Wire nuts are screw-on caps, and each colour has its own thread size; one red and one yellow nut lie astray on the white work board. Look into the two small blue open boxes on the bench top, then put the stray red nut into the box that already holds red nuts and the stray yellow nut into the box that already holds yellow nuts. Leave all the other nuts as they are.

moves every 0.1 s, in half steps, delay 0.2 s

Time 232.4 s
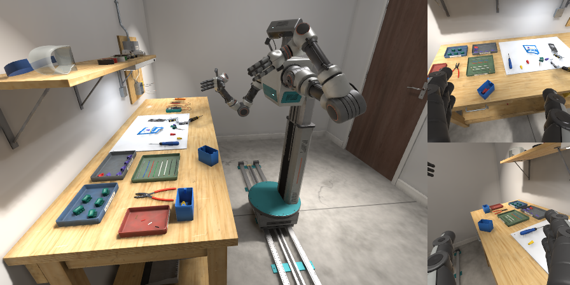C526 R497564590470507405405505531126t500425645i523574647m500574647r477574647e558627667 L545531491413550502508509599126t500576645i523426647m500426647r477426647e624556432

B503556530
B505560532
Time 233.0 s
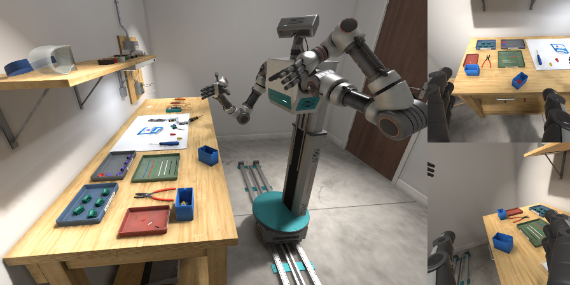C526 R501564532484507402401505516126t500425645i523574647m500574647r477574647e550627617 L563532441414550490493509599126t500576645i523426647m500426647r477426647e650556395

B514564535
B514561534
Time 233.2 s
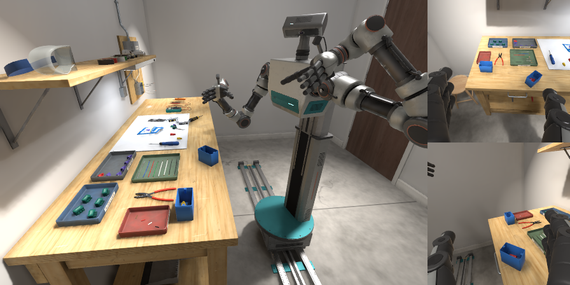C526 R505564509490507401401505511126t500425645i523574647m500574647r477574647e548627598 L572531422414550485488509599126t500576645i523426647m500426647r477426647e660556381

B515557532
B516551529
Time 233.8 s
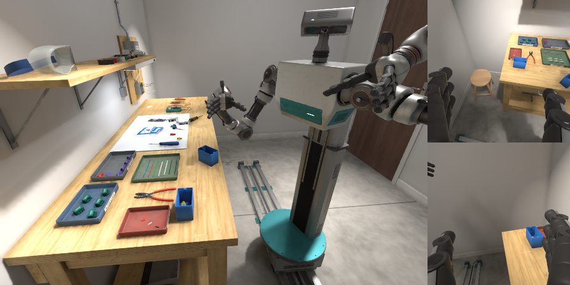C526 R512564457503507400400505498126t500425645i523574647m500574647r477574647e543627551 L590532380417550474475509596126t500576645i523426647m500426647r477426647e683556351

B505514508
hold
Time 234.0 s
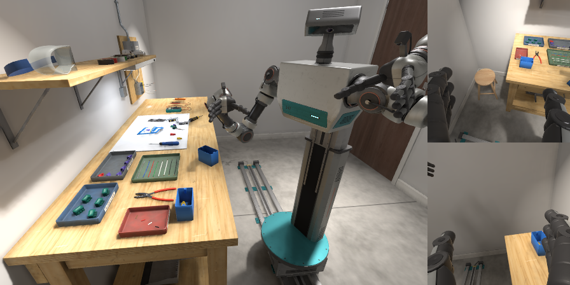C526 R513564450505507400400505496126t500425645i523574647m500574647r477574647e543627547 L593532374418550472473509596126t500576645i523426647m500426647r477426647e686556349

hold
hold
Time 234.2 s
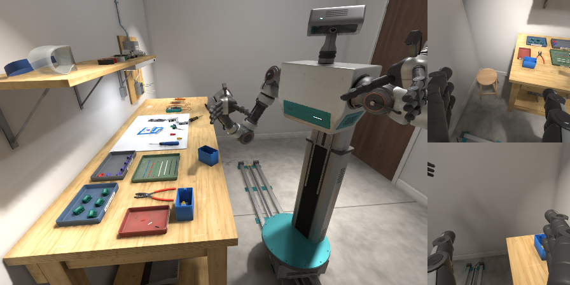C526 R514564446506507400400505495126t500425645i523574647m500574647r477574647e543627541 L594532371418550472472509596126t500576645i523426647m500426647r477426647e688556346

hold
hold
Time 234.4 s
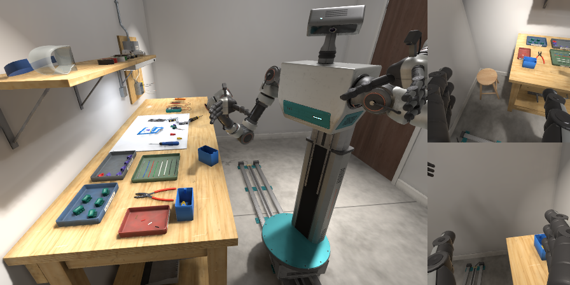C526 R514564448506507400400505495126t500425645i523574647m500574647r477574647e543627542 L594531372418550471472509596126t500576645i523426647m500426647r477426647e688556346

hold
hold
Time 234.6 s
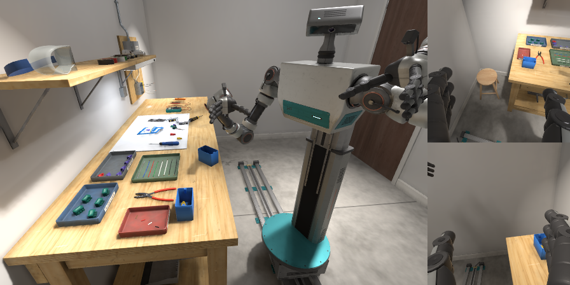C526 R514564448506507400400505495126t500425645i523574647m500574647r477574647e543627542 L594531373418550471472509596126t500576645i523426647m500426647r477426647e688556346

hold
hold
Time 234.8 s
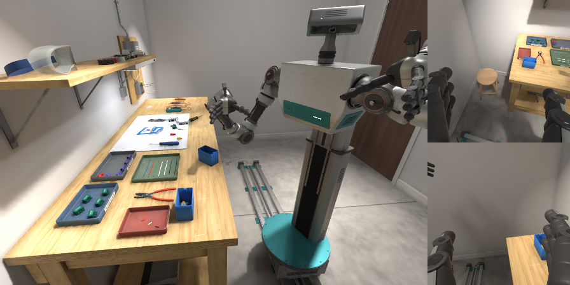C526 R514564447506507400400505495126t500425645i523574647m500574647r477574647e543627542 L594532372418550471472509596126t500576645i523426647m500426647r477426647e688556346

hold
hold
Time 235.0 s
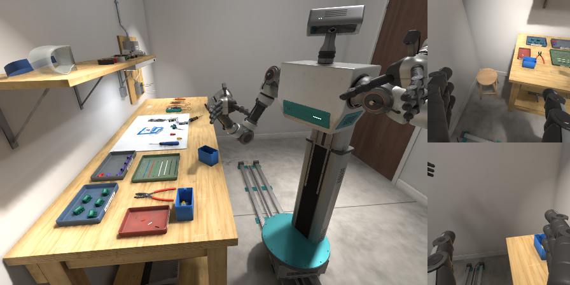C526 R514564448506507400400505495126t500425645i523574647m500574647r477574647e543627542 L594531373418550471472509596126t500576645i523426647m500426647r477426647e688556346

Ri500504498r500504498
Ri500513494r500513494
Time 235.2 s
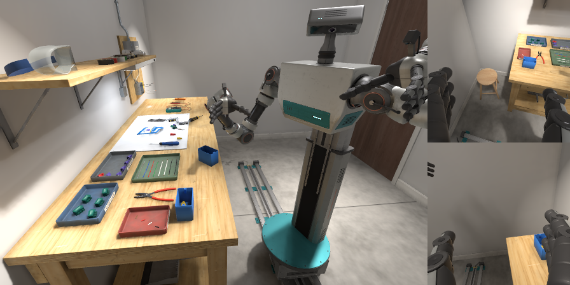C526 R514564448506507400400505495126t500425645i523574647m500574647r477574647e543627542 L594531372418550471472509596126t500576645i523426647m500426647r477426647e688556346

Ri500519490r500519490
Ri500524485r500524485
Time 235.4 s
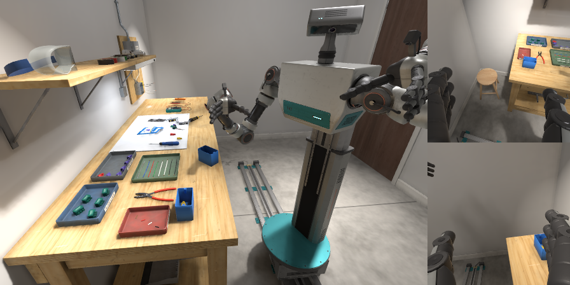C526 R514564447506507400400505495126t500425645i523575646m500574647r477575646e543627542 L594531372418550471472509596126t500576645i523426647m500426647r477426647e688556346

Ri500518487r500518487
hold
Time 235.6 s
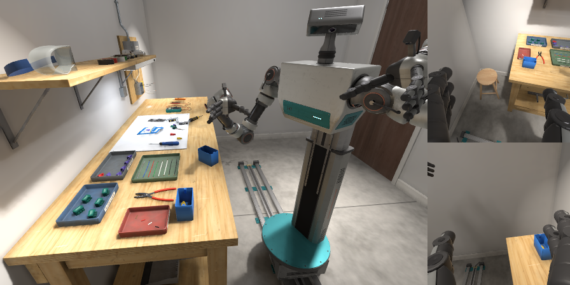C526 R514564448506507400400505495126t500425645i523587640m500574647r477587640e543627542 L594531372418550471472509596126t500576645i523426647m500426647r477426647e688556346

Ri500505496r500505496
hold
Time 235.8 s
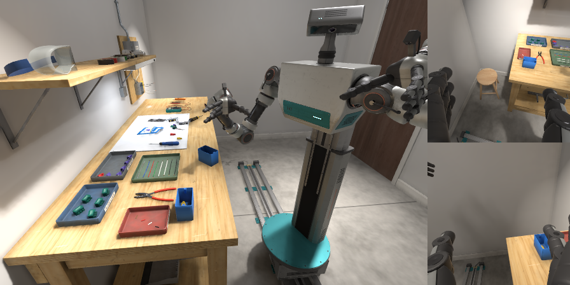C526 R514564447506507400400505495126t500424645i523600631m500574647r477600631e543627542 L594531372418550471472509596126t500576645i523426647m500426647r477426647e688556346

R498500498i500501499r500501499
R490504487504502500500
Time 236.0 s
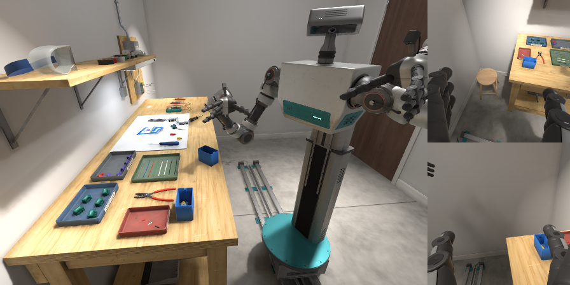C526 R514564447506507400400505495126t500424645i523602629m500574647r477602629e543627542 L594531372418550471472509596126t500576645i523426647m500426647r477426647e688556346

R479510472508506497500
R465518458514512496500
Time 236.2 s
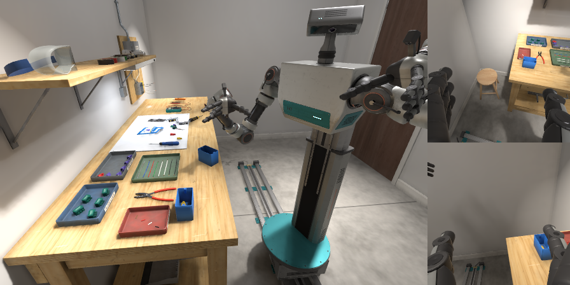C526 R513564446505508400400505495126t500424645i523602629m500574647r477602629e542627541 L594531372418550471472509596126t500576645i523426647m500426647r477426647e688556346

R458522446520514496500e468480467
R455526441523518493500e465476458
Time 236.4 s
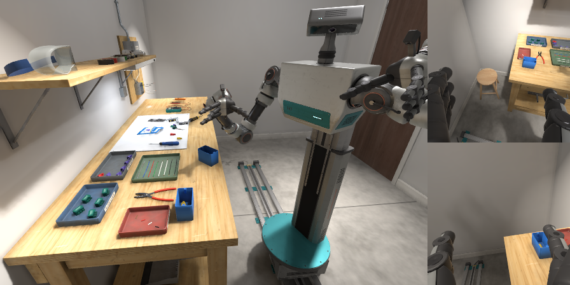C526 R510566443502511401400506498126t500424645i523602629m500574647r477602629e541626540 L594531372418550471472509596126t500576645i523426647m500426647r477426647e688556346

R453528439525520493500e463472456
R455530441528522495500e465468456 L502500500
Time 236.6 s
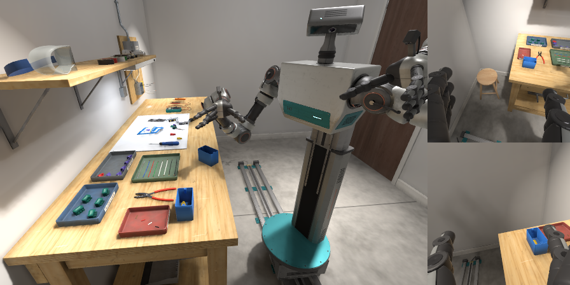C526 R505568437497519402400508504126t500424645i523602629m500574647r477602629e537624537 L594531372418550471472509596126t500576645i523426647m500426647r477426647e688556346

R457530444528522495500e466466454
R458530448527522493500e470466453
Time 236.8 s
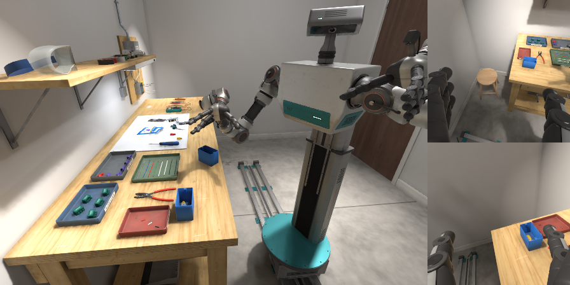C526 R499573428489531406402510515126t500424645i523602629m500574647r477602629e532619529 L594531372418550471472509596126t500576645i523426647m500426647r477426647e688556346

R460532448529522493500e472464451
R460534448529522493500e476462448
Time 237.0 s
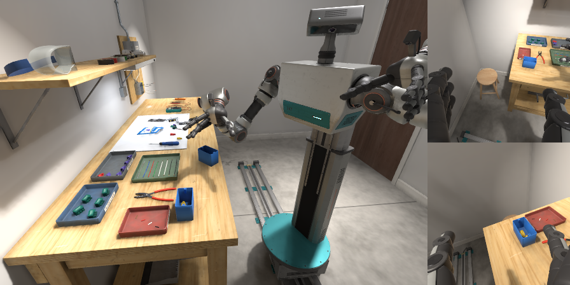C526 R494577423482541411403511524126t500424645i523602629m500574647r477602629e528616524 L594531372418550471472509596126t500576645i523426647m500426647r477426647e688556346

R462536450527522493500
R462538448528522495500
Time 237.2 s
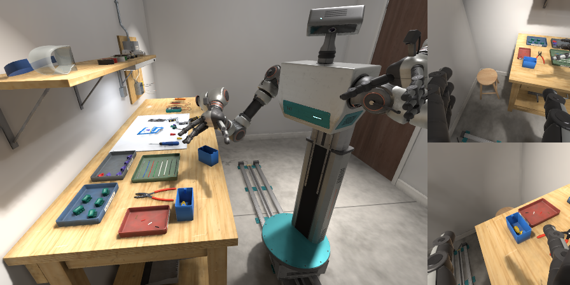C526 R489581417477551417406510533126t500424645i523602629m500574647r477602629e526611518 L594531372418550471472509596126t500576645i523426647m500426647r477426647e688556346

R462538448530522495500e463442460
R460542446527522493500e448426470
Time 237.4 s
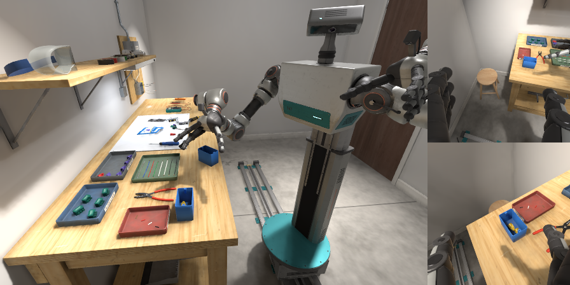C526 R486584413473558423408510539126t500424645i523602629m500574647r477602629e525609516 L594531372418550471472509596126t500576645i523426647m500426647r477426647e688556346

R457548444527522493500e450418467
R458548446525518493500e461418462
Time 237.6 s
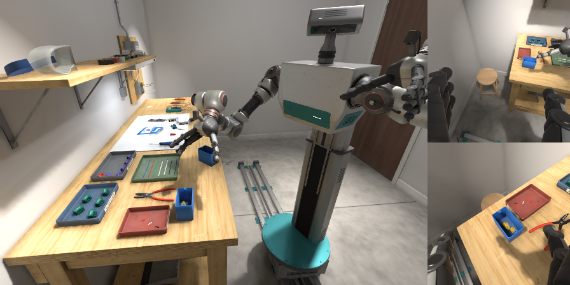C526 R481590405468568434413506549126t500424645i523602629m500574647r477602629e518599509 L594531372418550471472509596126t500576645i523426647m500426647r477426647e688556346

R460544452520516496500e473424461
R470536463514512496500e484440468
